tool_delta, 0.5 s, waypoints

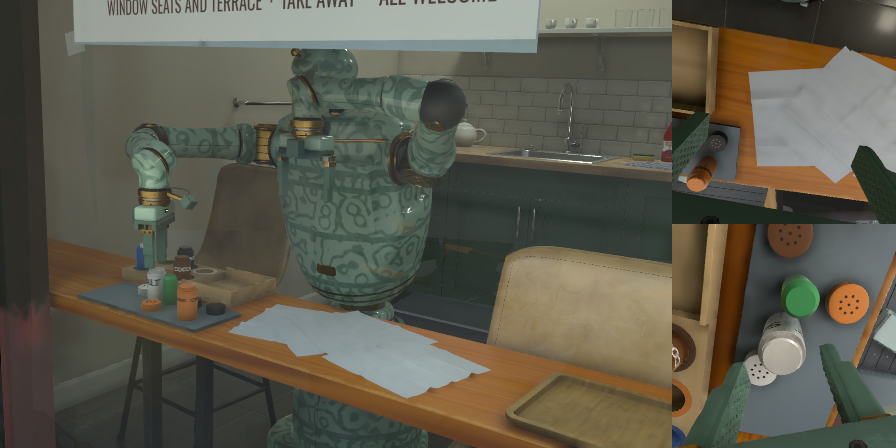R -373 377 1496, 0 100 1, -14 1 -99, 55. L -56 220 1476, 0 100 0, 79 0 -61, 110. Base. Camera 474, 1 19 98, 100 -4 0

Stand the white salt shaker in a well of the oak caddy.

R500500540500501498499 L500500500 B500500500
